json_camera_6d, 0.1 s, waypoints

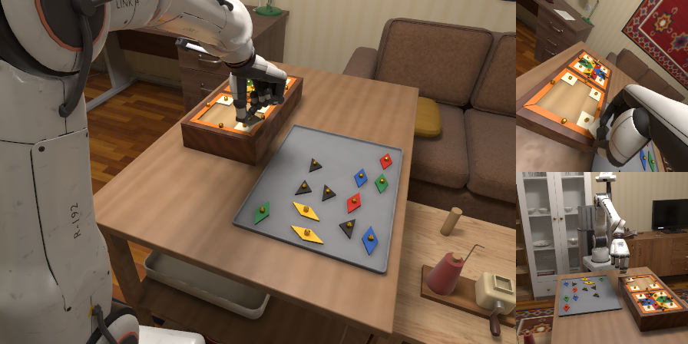R -17 -137 878, -1 78 63, 49 -54 68, 0, tips 25 52 155, 26 79 157, 9 62 100, -14 58 89, -30 57 80. Base. Camera 578, 3 -77 -63
{"arm": {"position": [-0.017, -0.137, 0.878], "rotation": [-0.873, -0.311, 0.375, 0.488, -0.542, 0.684], "gripper": 0.000, "thumb": [0.025, 0.052, 0.155], "index": [0.026, 0.079, 0.157], "middle": [0.009, 0.062, 0.100], "ring": [-0.014, 0.058, 0.089], "little": [-0.030, 0.057, 0.080]}, "base": [0.000, 0.000, 0.000]}

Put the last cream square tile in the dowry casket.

{"arm": {"position": [-0.097, -0.172, 0.920], "rotation": [-0.963, -0.184, 0.199, 0.270, -0.604, 0.750], "gripper": 0.000, "thumb": [0.025, 0.054, 0.154], "index": [0.026, 0.077, 0.157], "middle": [0.009, 0.062, 0.100], "ring": [-0.014, 0.058, 0.089], "little": [-0.030, 0.057, 0.080]}, "base": [0.000, 0.000, 0.000]}
